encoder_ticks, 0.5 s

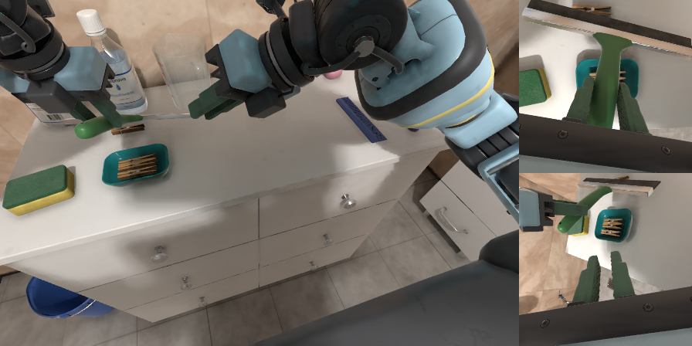R joints 102 36 -50 123 -106 72 63, 497 -31 1026, 38 70 -61, 42 -72 -56, 15. L joints 120 30 -68 95 -103 100 48, 587 132 978, 28 -7 -96, -23 -97 0, 30. Torso joints 336. Camera 210 -22 1230, 60 -18 -78, -29 -96 0
3208,2454,1483,3445,843,2871,2761,15,3412,2387,1272,3129,874,3183,2591,30,336

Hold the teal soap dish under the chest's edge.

3241,2260,1300,3297,556,3001,2985,15,3396,2415,1258,3068,813,3156,2625,0,336
